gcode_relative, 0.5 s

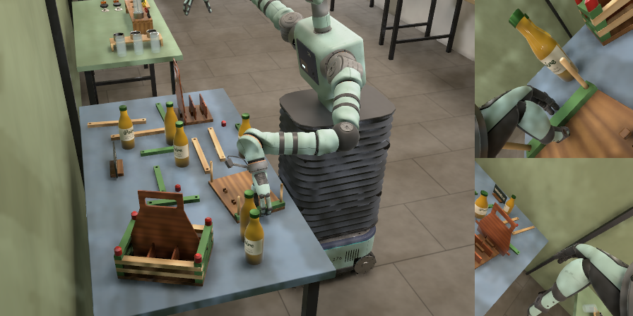R 470 -352 362, 0 0 -100, 100 0 0, 81, tips 13 -10 103, 18 89 104, 3 90 105. L 494 555 25, 1 1 -100, 12 -99 -1, 34, tips 13 -16 104, 18 -63 106, 3 -63 105. Base. Camera 902 1743 1019, -23 -81 -54, -96 28 -1

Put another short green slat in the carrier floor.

T1 G91 G1 X-9.3 Y63.1 Z-28.4 A0.0 B0.0 C0.5 S50.4
T1 M100 (thumb) 0.3 17.8 0.7
T1 M100 (index) -0.1 -17.0 0.8
T1 M100 (middle) 0.1 -17.6 0.0
T2 G91 G1 X-1.0 Y-5.5 Z38.9 A0.1 B0.0 C-7.4 S34.5
